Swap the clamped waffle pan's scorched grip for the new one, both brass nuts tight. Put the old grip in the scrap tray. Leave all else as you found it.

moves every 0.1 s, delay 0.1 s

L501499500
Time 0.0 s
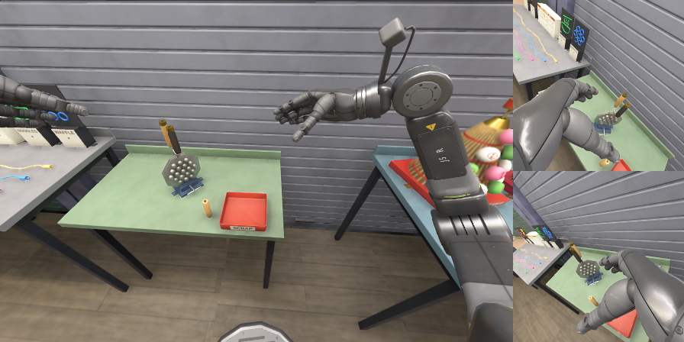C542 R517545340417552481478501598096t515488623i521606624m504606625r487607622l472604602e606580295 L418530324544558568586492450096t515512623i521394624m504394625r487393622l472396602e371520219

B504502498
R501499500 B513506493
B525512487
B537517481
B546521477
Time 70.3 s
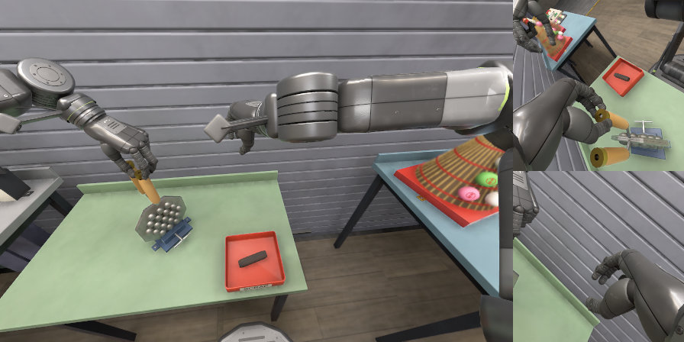C542 R490556337478591534459460582030t515524625i524569625m506569625r490540566l478539559e591521300 L428575331501600501402500519014t523467624i524436625m505441624r490459557l479459552e380526265

L502498495500512501500t488488496i499508498m501500500
Lt488489496i499509497m502499500r499499499
Lm502498500r500498499
hold
Lt493492497i499507498m501498500r500499500
L501498495500497501500t496497499i500502499m500499500r500501500
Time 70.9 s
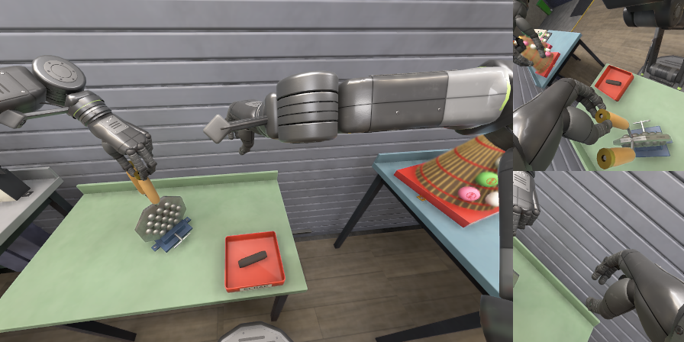C542 R490556336478591534459459582030t515524625i524569625m506569625r490540566l478539559e591521300 L428575331501600501405500533015t522468624i524436625m505441623r490457556l478458551e382526269

L501498495500491501500t500501500i500499500
L501498495500490500500i500499500
L501498495500491500500t500501500i500498500m500497500
L501496496499492501500t499502500i500497500m500496500
L500493496499492501500t499505500i500495500m501492501r500500501l500500501
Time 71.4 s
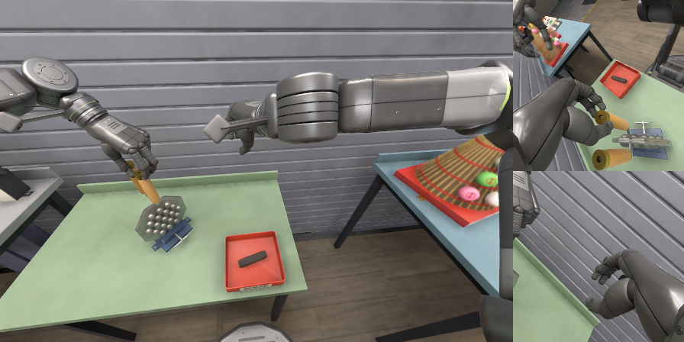C542 R490556336478591534459459582030t515524625i524569625m506569625r490540566l478539559e591521300 L428575331501600500402501519020t522471624i524434625m504438624r490458556l478458551e380526266

L500489499500488501500t496507500i500495500m501491501r500500503l500500503
L500486500500485500500t495505500i500497500m501492501r500501503l500501503
L500485501500483500500t495503500m501496500r500502506l501502505
L498487502500482500500m501499500r500500504l501502504
L494491504501481501500t498501500r500500504l500500503
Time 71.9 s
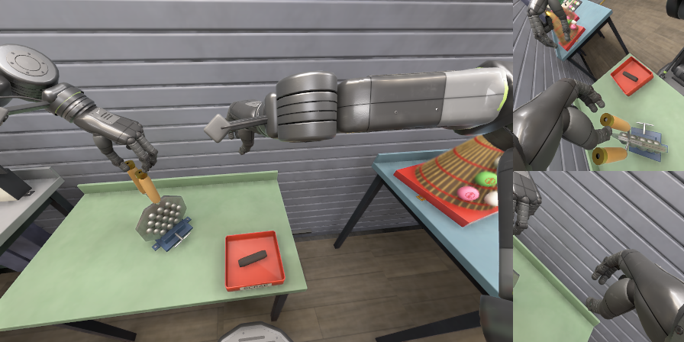C542 R490556337478591534459459582030t515524625i524569625m506569625r490540566l478539559e591521301 L427569331500600499400500494034t517477624i524429625m506428625r490460561l478460556e378524262

L490495507501481501500r500500502l500500502
L488498508500481500500r500500502
L487499509500481500500r500500502
L487499510500481500500l501500501
L488498510501481500500r500501501
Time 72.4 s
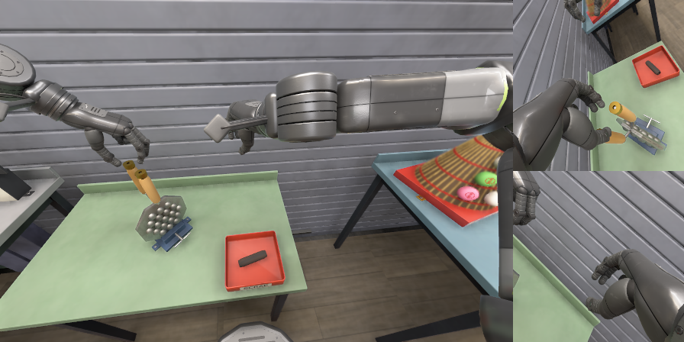C542 R490556337478591534459459582030t515524625i524569625m506569625r490540566l478539559e591521301 L421568336500600500408500460035t516478624i524429625m506428625r490459565l478461559e376523256

L488499509501481500500
L489500507500481500500
L493505505500482500500
L498510502500482501500
L501513500500483501500
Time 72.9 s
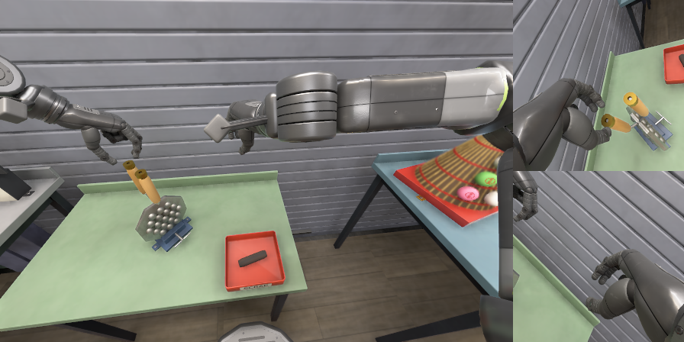C542 R490556337478591534459459582030t515524625i524569625m506569625r490540566l478539559e591521301 L415569340501600500427500431035t516478624i524429625m506428625r490460566l479461559e375522252

L501512499501484500500
L501509499501488500500
L501505498500492500500
L502502499
hold
